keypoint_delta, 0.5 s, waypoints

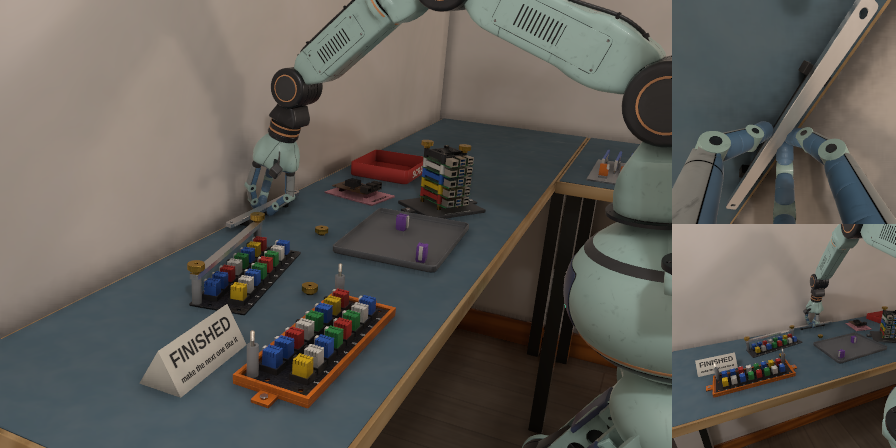R -127 441 1337, -25 96 13, -86 -29 43, 10, tips 0 -21 148, 7 6 148, -8 6 148. Base. Camera 465, 2 34 94, 100 -5 0

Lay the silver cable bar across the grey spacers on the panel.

R501490499492498504509503496t500515494i485489488m515490489 B500500500
